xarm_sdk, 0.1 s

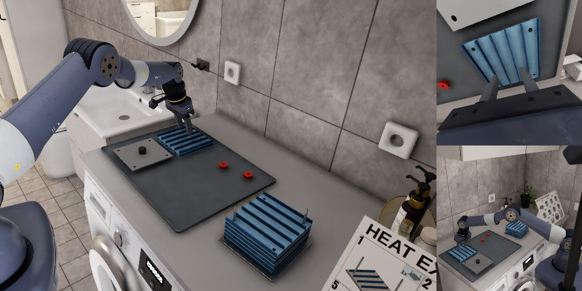R 640 412 69, 25 5 -97, -20 98 -1, 48. Base. Camera 239 -547 618, 42 75 -51, 88 -47 5
arm.set_servo_cartesian([640.5, 412.4, 68.8, -179.6, 14.8, -168.1])
arm.set_gripper_position(369)
base.move(0.0, 0.0, 0.0)

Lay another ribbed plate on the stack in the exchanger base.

arm.set_servo_cartesian([641.0, 415.1, 68.8, -179.6, 14.6, -168.1])
